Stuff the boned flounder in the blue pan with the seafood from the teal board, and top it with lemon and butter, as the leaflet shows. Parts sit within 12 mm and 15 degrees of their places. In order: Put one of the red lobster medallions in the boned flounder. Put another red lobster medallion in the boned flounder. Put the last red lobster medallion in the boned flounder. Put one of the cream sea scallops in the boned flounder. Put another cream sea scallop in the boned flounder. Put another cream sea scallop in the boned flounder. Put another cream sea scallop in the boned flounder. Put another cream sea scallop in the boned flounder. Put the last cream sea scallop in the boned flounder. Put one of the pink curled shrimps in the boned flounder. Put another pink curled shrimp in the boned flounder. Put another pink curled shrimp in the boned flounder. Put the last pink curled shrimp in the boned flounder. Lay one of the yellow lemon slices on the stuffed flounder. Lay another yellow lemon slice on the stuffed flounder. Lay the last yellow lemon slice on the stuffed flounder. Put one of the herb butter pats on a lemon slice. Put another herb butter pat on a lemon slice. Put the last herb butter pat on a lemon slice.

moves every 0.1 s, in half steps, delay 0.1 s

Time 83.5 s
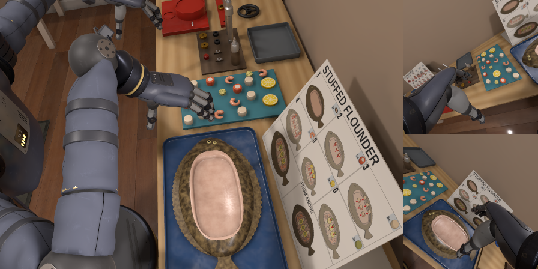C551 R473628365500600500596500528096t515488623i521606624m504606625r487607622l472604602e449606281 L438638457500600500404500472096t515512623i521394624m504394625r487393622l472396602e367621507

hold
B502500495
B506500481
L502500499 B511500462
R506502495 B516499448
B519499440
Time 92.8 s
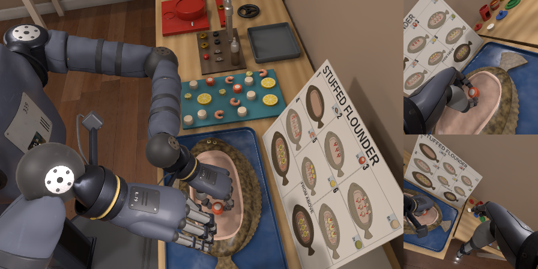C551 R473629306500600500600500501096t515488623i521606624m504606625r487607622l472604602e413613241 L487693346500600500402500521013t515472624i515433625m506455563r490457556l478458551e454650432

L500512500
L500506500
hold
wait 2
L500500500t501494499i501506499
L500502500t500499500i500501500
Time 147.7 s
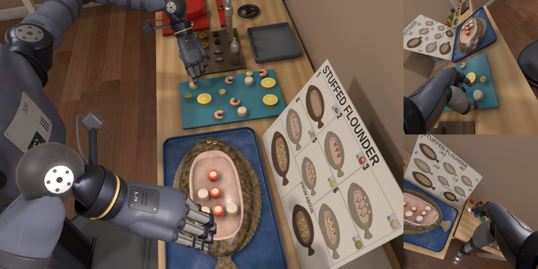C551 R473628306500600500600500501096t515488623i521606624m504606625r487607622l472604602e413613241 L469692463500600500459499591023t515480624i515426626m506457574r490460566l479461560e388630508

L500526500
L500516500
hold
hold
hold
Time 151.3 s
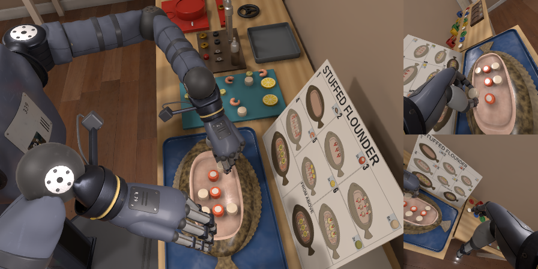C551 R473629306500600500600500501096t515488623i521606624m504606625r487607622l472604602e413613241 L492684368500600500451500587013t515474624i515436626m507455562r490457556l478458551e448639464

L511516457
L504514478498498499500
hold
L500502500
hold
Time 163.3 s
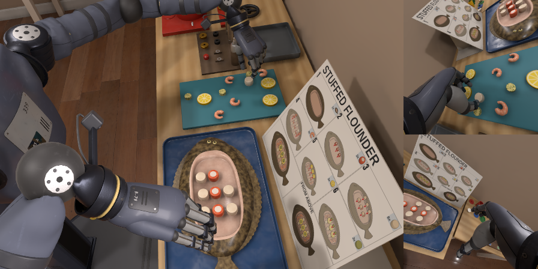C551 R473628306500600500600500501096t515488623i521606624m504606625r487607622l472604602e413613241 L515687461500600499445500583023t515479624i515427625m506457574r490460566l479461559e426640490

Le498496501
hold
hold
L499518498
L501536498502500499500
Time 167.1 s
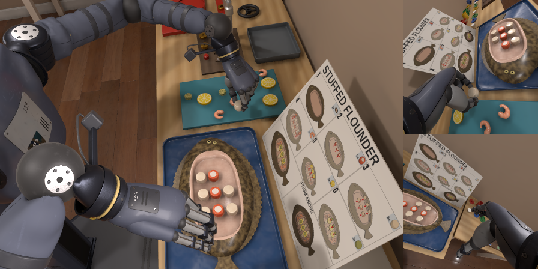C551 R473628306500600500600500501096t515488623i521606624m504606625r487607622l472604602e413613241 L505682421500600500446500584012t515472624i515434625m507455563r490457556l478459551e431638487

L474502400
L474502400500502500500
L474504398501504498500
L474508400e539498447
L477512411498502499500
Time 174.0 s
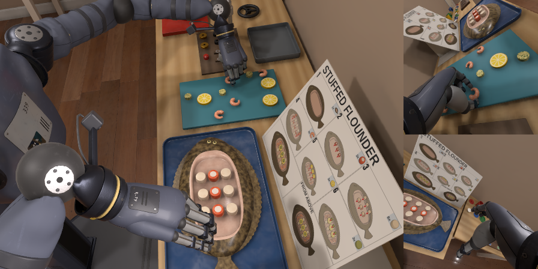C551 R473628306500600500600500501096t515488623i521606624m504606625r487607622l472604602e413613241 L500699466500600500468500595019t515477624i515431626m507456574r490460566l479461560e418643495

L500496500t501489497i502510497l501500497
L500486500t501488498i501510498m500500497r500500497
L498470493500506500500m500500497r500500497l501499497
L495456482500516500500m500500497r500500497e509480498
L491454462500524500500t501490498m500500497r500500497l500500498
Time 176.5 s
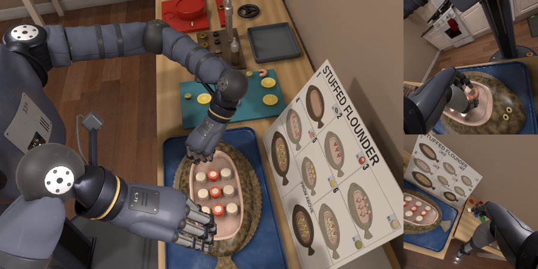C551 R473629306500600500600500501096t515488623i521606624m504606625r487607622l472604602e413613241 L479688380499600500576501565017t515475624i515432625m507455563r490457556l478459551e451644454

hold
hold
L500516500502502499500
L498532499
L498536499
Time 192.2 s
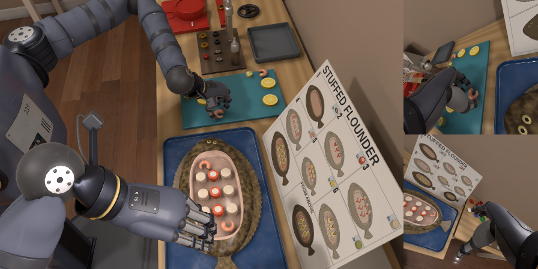C551 R473629306500600500600500501096t515488623i521606624m504606625r487607622l472604602e413614241 L490698428500600500423500436016t515475624i515433625m507456568r490460561l479460555e437628482

Re498498499 L499456483501534498500m500500497r500499497l500499498e487470515
L498456464500542500500
L496462444500546500500m500500497l500499498
L497470434500548500500m500499498r499499499
L499478429500550500500
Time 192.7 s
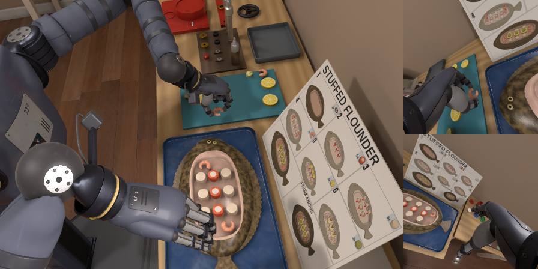C551 R473628306500600500600500501096t515488623i521606624m504606625r487607622l472604602e413614241 L490688421500600500407500463016t515475624i515433625m507456564r490459557l479459552e435622484

L497484426500548500500e516484482
L495490425498548499500r500499499
L497494426498548499500
L497498426500548500500
L497504426500548500500
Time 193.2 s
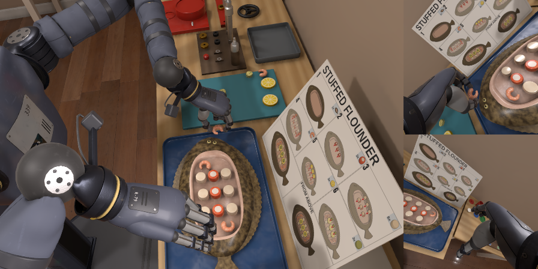C551 R473628306500600500600500501096t515488623i521606624m504606625r487607622l472604602e413614241 L489684398500600500401500513017t515475624i515433625m507455563r490458556l478459551e439620478

L496508430498548499500e521500471
Re502500501 L497512441498546499500
L497514455498540499500
L497518474498528501500
L501512490498516499500
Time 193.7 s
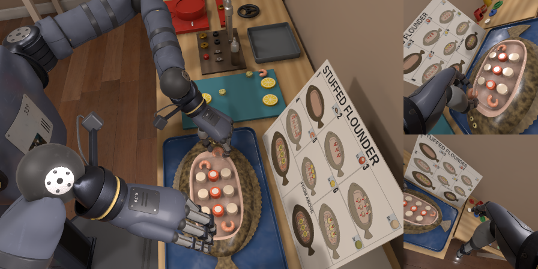C551 R473629306500600500600500501096t515488623i521606624m504606625r487607622l472604602e413614241 L489686382500600500415500553017t515475624i515433625m507455563r490458556l478459551e445621471

hold
L500500500500500500500
L500500500
hold
L500510500
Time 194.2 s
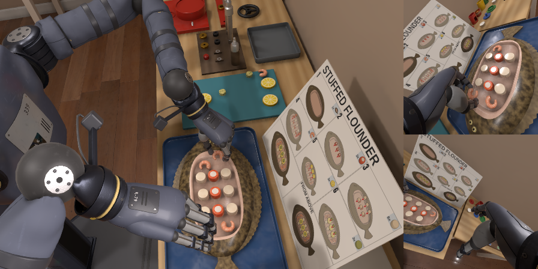C551 R473628306500600500600500501096t515488623i521606624m504606625r487607622l472604602e413614241 L489688381500600500417500556017t515475624i515433625m507455563r490458556l478459551e445622471

L500524500
L500534500502500501500
L500534500e504512495
L500526500e504508495
L500516500
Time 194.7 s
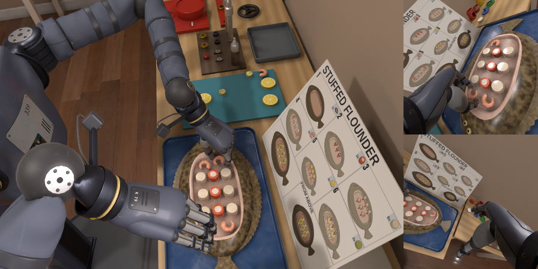C551 R473629306500600500600500501096t515488623i521606624m504606625r487607622l472604602e413614241 L489694381500600501417500556017t515475624i515433625m507455563r490458556l478459551e446625470

L500508500
Lt500489498r500499499
hold
hold
L500502500t500494499i501506499
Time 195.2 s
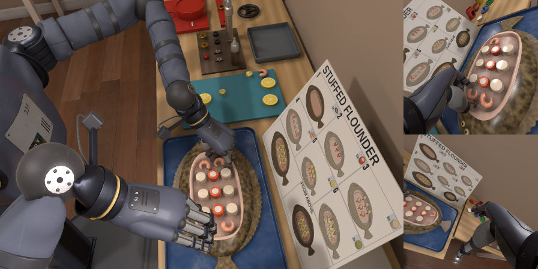C551 R473629306500600500600500501096t515488623i521606624m504606625r487607622l472604602e413614241 L489697381500600501417500556017t515475624i515433625m507455563r490457556l478459551e446626470

Lt501500500i500499500
L498500499t500501500i500498500
L500494500t500503500i500498500
L500480500i500498500
L501468502500498500500
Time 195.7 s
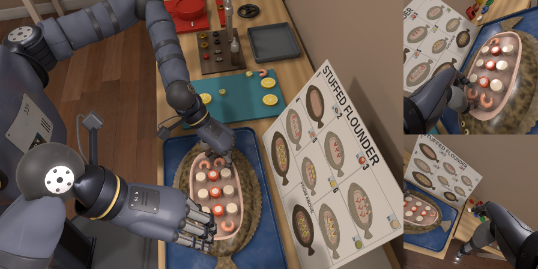C551 R473629306500600500600500501096t515488623i521606624m504606625r487607622l472604602e413614241 L489696381500600501417500556021t515478624i515430625m507455563r490457556l478459551e446626470

L506460516500488500500i500498500m500501504r500502503l500501502
L512458535500478500500m500500506r500503504l500502505
L523464555499468502500t500501500m500500506r500500505l500501504
L531472570499462502500i500499500m500500506r500500503e479484529
L533480577500460500500m500500502r500500502l501500502e476482532
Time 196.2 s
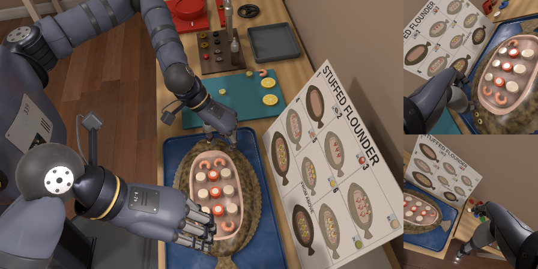C551 R473628306500600500600500501096t515488623i521606624m504606625r487607622l472604602e413614241 L492687388500600500410500543023t515479624i515428625m507455569r490459560l478460555e443622474

L533486579500460500500m500500502r500500502
L535490579500460500500m500500502r500500502l500500502
L535490579500460500500r500500502l500500502
L533494579502462501500r500500502
L535496579502462501500m500501501r500500502e488496513
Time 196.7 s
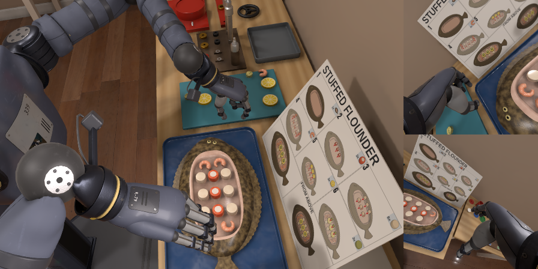C551 R473628306500600500600500501096t515488623i521606624m504606625r487607622l472604602e413614241 L502682412499600499400499502024t515480624i515427625m507456573r490459564l478460558e437620482

L535498579501460498500l501500501e488496513
L534500581501460498500r500501501e491500510
L533502579500460500500r500501501e494502507
L533502579500460500500e497502503
L535502579502460501500e500502500
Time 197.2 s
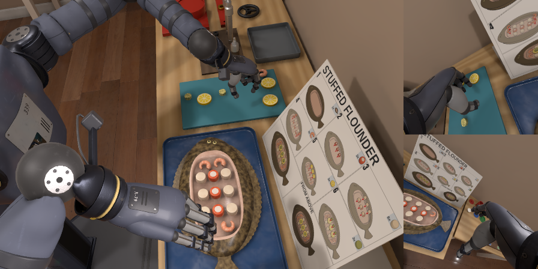C551 R473629306500600500600500501096t515488623i521606624m504606625r487607622l472604602e413614241 L511682434500600499406500465023t515480624i515427625m507457574r490460566l479460559e434620485

L535504579502462501500e503502497
L533506579500462500500
L533506579500460500500
L533510579500460500500
L534512575502460499500
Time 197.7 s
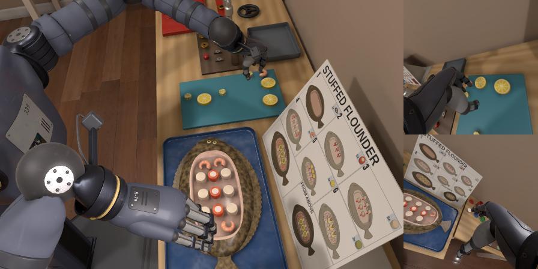C551 R473628306500600500600500501096t515488623i521606624m504606625r487607622l472604602e413614241 L520684457499600499426499433023t515480624i515427625m507457574r490460566l479460559e434621484

L530514567502460499500
L524514557500462500500e522508475
L516516538500472500500e520502477
L510514522502484499500e513508485
L503508509502492499500e506510493
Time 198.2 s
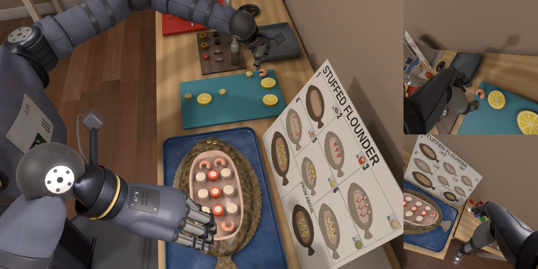C551 R473629306500600500600500501096t515488623i521606624m504606625r487607622l472604602e413614241 L527688472500600499451499413023t515480624i515427625m507457574r490460566l479460559e439624479

Le501498498
hold
hold
hold
hold
L501520502t500503500i500498500
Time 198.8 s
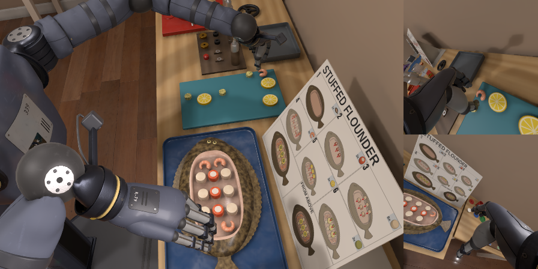C551 R473629306500600500600500501096t515488623i521606624m504606625r487607622l472604602e413614241 L527689472500600500453500412023t515480624i515427625m507457574r490460566l479460559e440624478

L503538503
L502544501
L502536501
L500526500
L498514499
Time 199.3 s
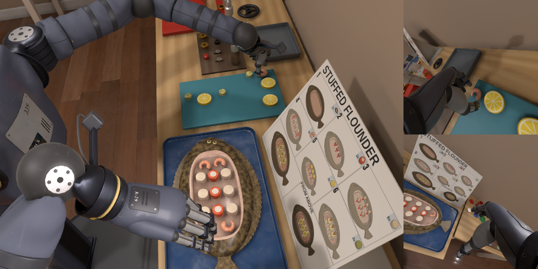C551 R473629306500600500600500501096t515488623i521606624m504606625r487607622l472604602e413614241 L527697473500600500453500412027t515482624i515425625m507457574r490460566l479460559e441629477

L498508499
L500502500
hold
hold
Lt500494500i500505500
hold
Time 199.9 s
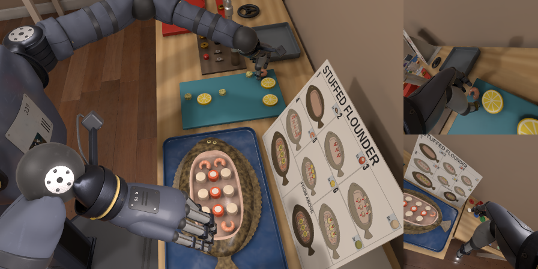C551 R473629306500600500600500501096t515488623i521606624m504606625r487607622l472604602e413614241 L527699473500600500453500412027t514482624i515425625m507457574r490460566l479460559e441630476

Lt500495500i500505500
Lt500496500i500505500
Lt500496500i501500500
Lt500499500
Lt501497499i501506499
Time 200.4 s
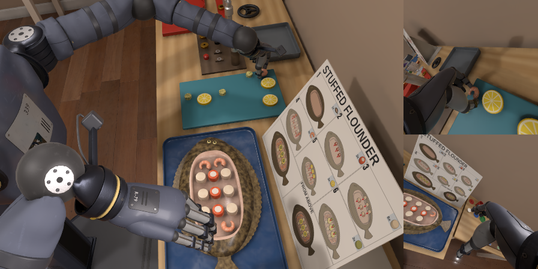C551 R473628306500600500600500501096t515488623i521606624m504606625r487607622l472604602e413614241 L527699473500600500453500412018t515475625i515429626m507457574r490460566l479460559e441630476

Lt501493498i501511498m500500497r500500497l500500498
L500494500t500495499i500508499
L500484500t500496499i500505499m500500497r500500497l500500497
L496470493500506500500m500500497r500500497
L490460476500516500500m500500497l500500498
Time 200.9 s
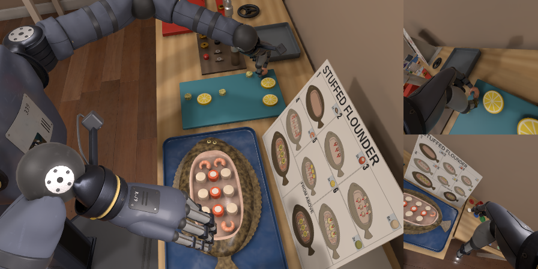C551 R473629306500600500600500501096t515488623i521606624m504606625r487607622l472604602e413614241 L527697472500600500452500412017t515476624i515431625m507457571r490460563l479460557e441629477

L485458454500524500500r500499498l500499498
L477464430500530500500m500499498e487474515
L472472414500532500500e491476510
L469478403500532500500t501494499r499499499e498482501
L467484400499534502500e501488498
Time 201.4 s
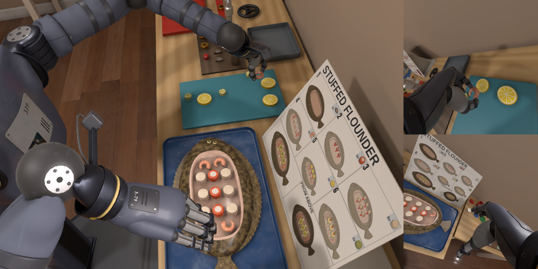C551 R473628306500600500600500501096t515488623i521606624m504606625r487607622l472604602e413614241 L523688458500600500434500425017t515476624i515431625m507456567r490459560l479459554e438623481

L467486400499534502500t501493499i501506499m500500499r500499499l500500499e507492492
L466488398499534502500t501492499i501507499m500500498r500499498l500500498e510490486
L466490398498534499500t500496499i500504499e514490481
L468492398498534499500m499500500l501500500
L466494398499534502500r500500501
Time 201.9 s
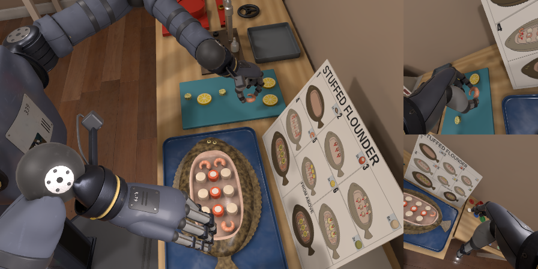C551 R473629306500600500600500501096t515488623i521606624m504606625r487607622l472604602e413614241 L513684427500600500412500453017t515475624i515431625m507456565r490458558l478459553e440620478

L466496398499532502500m500500501
L466496398500532500500e523494465
L466496398500534500500m500500501e525492457
L468498398500534500500e526496456
L468500398498534499500e525500453
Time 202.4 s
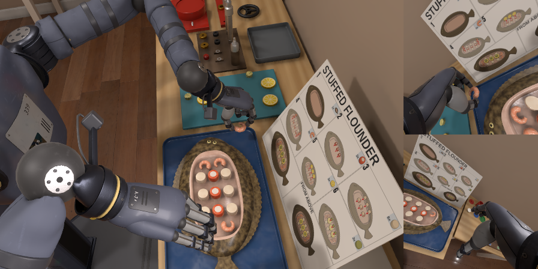C551 R473628306500600500600500501096t515488623i521606624m504606625r487607622l472604602e413614241 L504683399500600500402500483017t515475624i515431625m506456566r490458559l479459553e446619469

L466500398498534499500e523500451
L465500400499534502500e523500444
L468498398500532500500e522498440
L466502398498532499500
L465504400498534499500
